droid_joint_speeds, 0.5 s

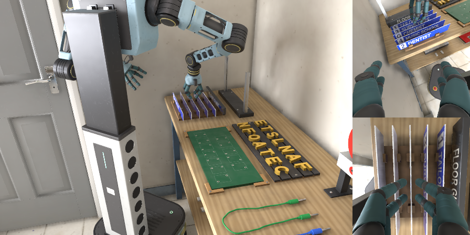R joints 53 49 -97 108 45 -54 122, 396 -142 88, 19 17 -97, 65 -76 0, 16, tips 19 -16 131, 19 16 131, -19 16 131, -19 -16 131. L joints -36 -1 10 129 49 -78 3, 311 144 158, 35 -63 -69, -93 -33 -17, 112, tips 19 66 131, 19 -66 131, -19 -66 131, -19 66 131. Torso joints 870. Base. Camera -860 -815 675, 76 47 -45, 51 -86 -5

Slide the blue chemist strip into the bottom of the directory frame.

[-0.06, -0.11, -0.07, -0.21, -0.04, 0.14, -0.02, 1.00, 0.000, 0.018, 0.000, 0.000, -0.018, 0.000, 0.000, -0.018, 0.000, 0.000, 0.018, 0.000, 0.00, 0.00, 0.00, 0.00, 0.00, 0.00, 0.00, 0.00, 0.000, 0.000, 0.000, 0.000, 0.000, 0.000, 0.000, 0.000, 0.000, 0.000, 0.000, 0.000, 0.001, 0.000, 0.000, 0.000]
